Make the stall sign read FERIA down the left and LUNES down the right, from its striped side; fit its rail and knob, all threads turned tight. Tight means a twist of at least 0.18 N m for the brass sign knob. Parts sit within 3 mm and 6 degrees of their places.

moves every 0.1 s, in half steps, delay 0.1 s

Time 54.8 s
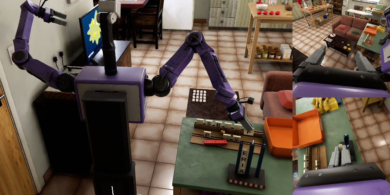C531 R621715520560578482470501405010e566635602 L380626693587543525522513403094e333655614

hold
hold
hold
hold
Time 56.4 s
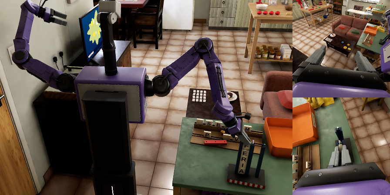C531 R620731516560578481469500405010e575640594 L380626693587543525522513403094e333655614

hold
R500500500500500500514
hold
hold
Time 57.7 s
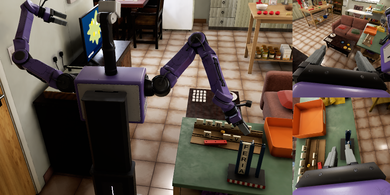C531 R617718528558582498500498400027e566634600 L380626693587543525522513403094e333655614

R475538630479396513500e479502535
R474552628474396509500e482514545
R472556625472396508500e480522551
R471558623470396508500e477528556
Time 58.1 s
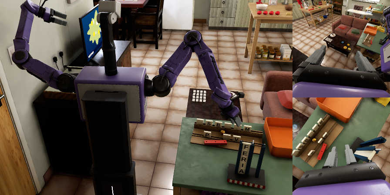C531 R613726551546587519561485422027e562635608 L380626693586543525522513403094e333655614

R471558623471396506500e471534560
R470558620471396506500e465538567
R470560618473396506500e460546569
R471558615470398508500e449548570
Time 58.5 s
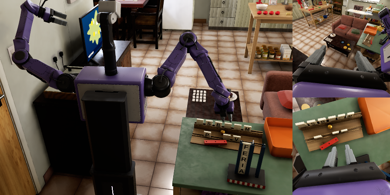C531 R607737573527593526595478479027e556642621 L380626693586543525522513403094e333655614

R471558615470398508500e439552569
R470556612471398506500e432556567
R471556610473398506500e426562563
R471556608473400506500e425564555
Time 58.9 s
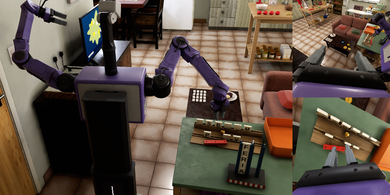C531 R602748594508598518588485545027e543653633 L380626693586543525522513403094e333655614

R474558605473402506500e423564546
R480564594474408503500e430570537
R484570579479418500500e446570527
R490564553488440498500e461560519
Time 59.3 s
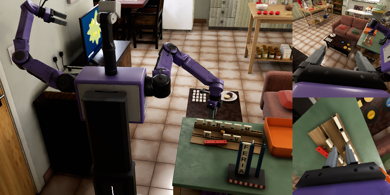C531 R597759612499600503547498589027e530666641 L380626693586543525522513403094e334655614

R495552532495462496500
R498530512499482498500
hold
hold
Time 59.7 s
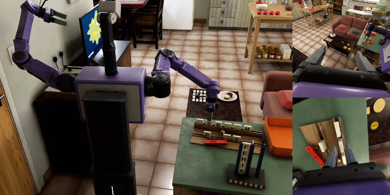C531 R597766616500600500530501595027e527672642 L380626693586543525522513403094e334655614

hold
hold
R500514500
R500528500501500498500
R500538500
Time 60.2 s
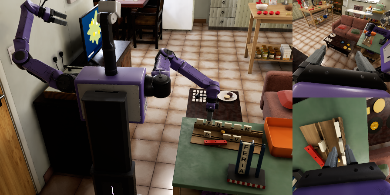C531 R596768616500600500530500595027e528673642 L380626693587543525522513403094e334655614

R502536501
R502524501
hold
hold
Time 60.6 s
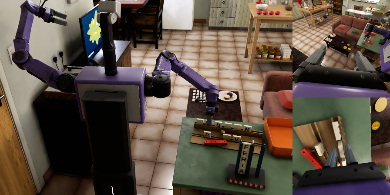C531 R597773616500600500530500595027e529675642 L380626693586543525522513403094e334655614

hold
R498500499500500500473
hold
R500500500
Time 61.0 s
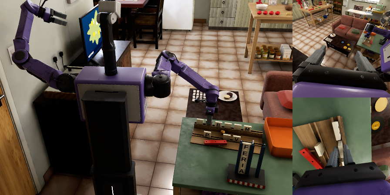C531 R597774616500600500530500595010e529675642 L380626693587543525522513403094e334655614

hold
R500490500
R500472500e489486501
R502446494e490472499
R505422485e493460496
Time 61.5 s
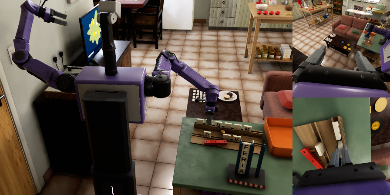C531 R597771616500600500530500595010e528673642 L380626693586543525522513403094e334655614

R512416462e502456494
R520424433e526464489
R530436409e550478486
R533444397e562482483
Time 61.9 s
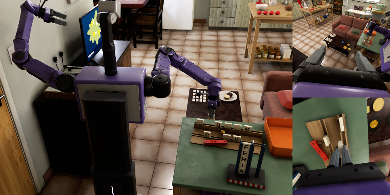C531 R599756608501600500530499595010e532666640 L380627693587543525522513403094e334655614

R534448393e570484477
R534450393e570486475
R534448393e574488470
R533448393e576492464
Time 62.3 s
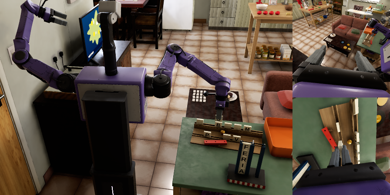C531 R606746589500600501530499595010e545663636 L380626693587543525522513403094e333655614

R533450393e578490457
R534450393e578490450
R536450394e575488447
R534448393e574492441
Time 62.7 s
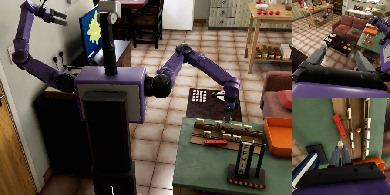C531 R612737569500600500530500595010e559660627 L380626693587543525522513403094e333655614

R534448393e569490437
R533448393e567492431
R533450393e563490425
R534448395e560492420
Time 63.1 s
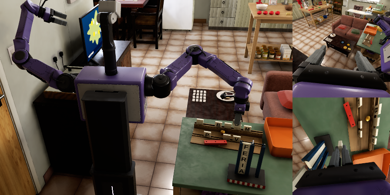C531 R619727549500600500530500595010e572659615 L380626693587543525522513403094e334655614

R534450395e555492414
R534452393e550496411
R533466391e547504406
R533484391
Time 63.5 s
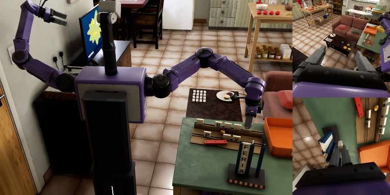C531 R624719532500600500530500595010e580657603 L380626693587543525522513403094e333655614

R531504405
R524514428
R515512457
R508506481
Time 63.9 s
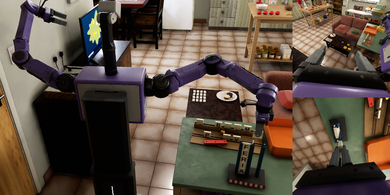C531 R630718513500600500530500595010e587660584 L380626693587543525522513403094e333655614

hold
hold
hold
hold
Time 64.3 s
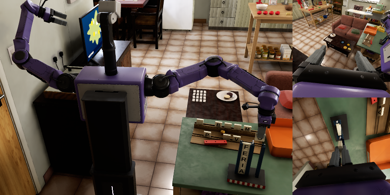C531 R631718512500600500530500595010e587660584 L380626693587543525522513403094e333655614

R501512498500502500505
R502524501
R500538500
R500546500
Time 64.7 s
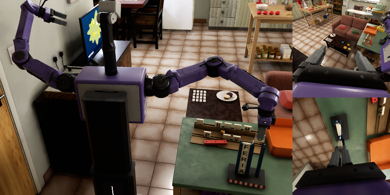C531 R631721512500600500531500595010e588661584 L380626693587543525522513403094e333655614

R500558500
R500568500
R500578500e506524495
R500578500e507526492
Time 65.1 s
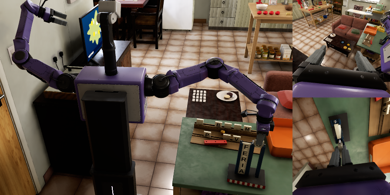C531 R631731512500600500531500595010e588663583 L380626693587543525522513403094e333655614

R500570500e507526492
R500556500500500500500e505516491
R500534500
hold
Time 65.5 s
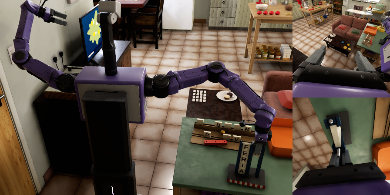C531 R631745512500600500531500595010e589668581 L380626693586543525522513403094e333655614

hold
hold
hold
R500500500500500500514
hold
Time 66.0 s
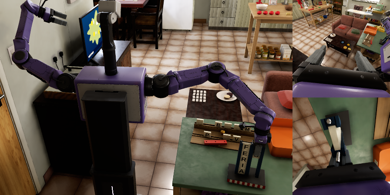C531 R631746512500600500531500595010e589668581 L380626693586543525522513403094e333655614

hold
hold
R500488500
R500470500
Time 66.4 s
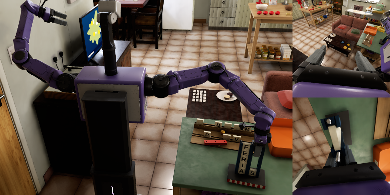C531 R631746512500600500531500595024e589668582 L380626693587543525522513403094e333655614

R500444500
R500420500
R499404502500500500503
R498398506
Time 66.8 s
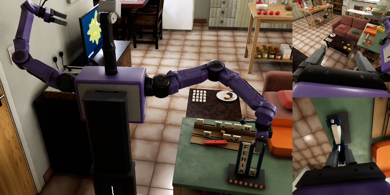C531 R631735512500600500531500595024e588664583 L380626693586543525522513403094e333655614

R495414530e486472531
R488446567e477474562
R484486600e469484587
R482522614
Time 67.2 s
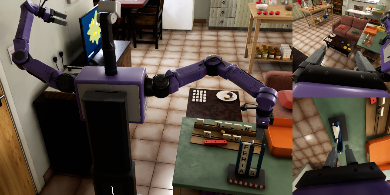C531 R630721519501600500531500595027e584659593 L380626693586543525522513403094e333655614

R483548612
R482566607501500502500
R482574601e461512572
R482576599e464520564
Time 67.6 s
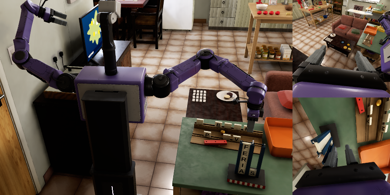C531 R626729540500600500531500595027e577660609 L380626693586543525522513403094e333655614

R483576597e460522563
R484574600e460520557
R484574600e459520552
R484574600e458520550
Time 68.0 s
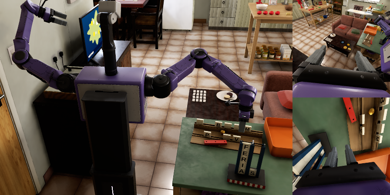C531 R623744558500600500531500595027e570664620 L380626693586543525522513403094e334655614

R483574597e459520544
R482574599e458520542
R484578593e464526535
R486582586e470532529
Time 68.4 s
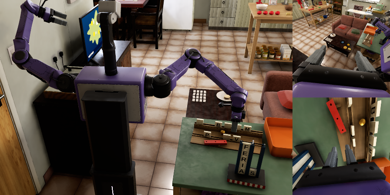C531 R620758576500600500531500595027e562668627 L380626693586543525522513403094e333655614

R490578566e482536519
R494566542
R497544522
R498522508
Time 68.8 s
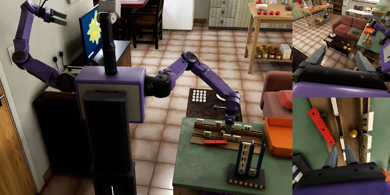C531 R618771588500600500531500595027e560674630 L380626693586543525522513403094e333655614

hold
hold
hold
hold
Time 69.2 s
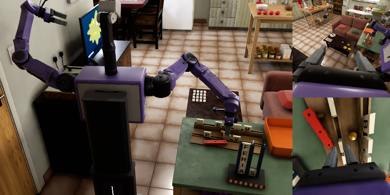C531 R618773588500600500531500595027e560674630 L380626693587543525522513403094e333655614

R500514500
R500528500
R501538498
R501536498
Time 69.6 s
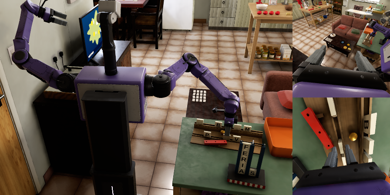C531 R618776588500600500531500595027e561676629 L380626693587543525522513403094e333655614

R500524500
R499512502500500500473
R500502500e494508505
Re497508503
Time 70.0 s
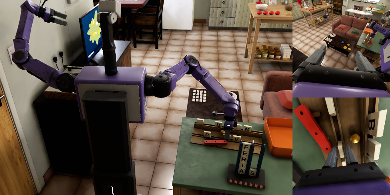C531 R618780588500600500531500595022e562678629 L380626693586543525522513403094e333655614

hold
R500496500
R500482500
R500460500
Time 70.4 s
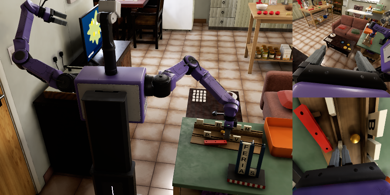C531 R618780588500600500531500595010e561678629 L380626693586543525522513403094e333655614

R499432498500504500500
R500412492500510500500e486446504
R504404472500536500500e495446496
R507410450500562500500e509450484
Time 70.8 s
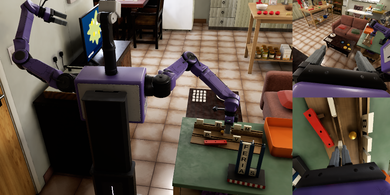C531 R618767587500600500535500594010e559669630 L380626693587543525522513403094e333655614

R511420428500588500500e523456473
R515430417500602500500e534462462
R515434410499610502500e538464457
R514436412499612502500e536466457
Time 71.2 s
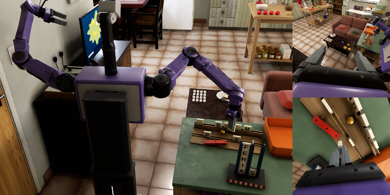C531 R620752574500600500579500561010e564661624 L380626693587543525522513403094e333655614

R512436412500612500500e537472453
R514436414500612500500e532474455
R514436412500612500500e534476452
R514436414500612500500e532478449
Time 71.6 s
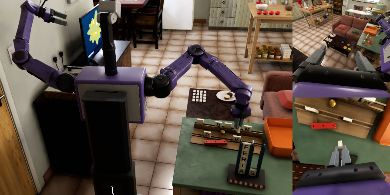C531 R623740558500600501600500493010e571656615 L380626693587543525522513403094e333655614

R514438412500612500500e531480447
R514438412500612500500e530482444
R514436412499612502500e531486440
R514436412498612501500e529486440
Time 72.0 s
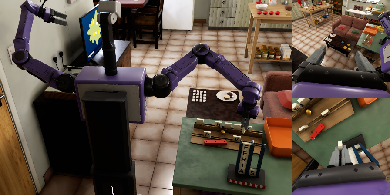C531 R626729542500600501571501430010e577652605 L380626693587543525522513403094e334655614

R514438412498612499500e527490437
R515446410498610499500e527492431
R514466406500600500500e529504425
R513490408500586500500
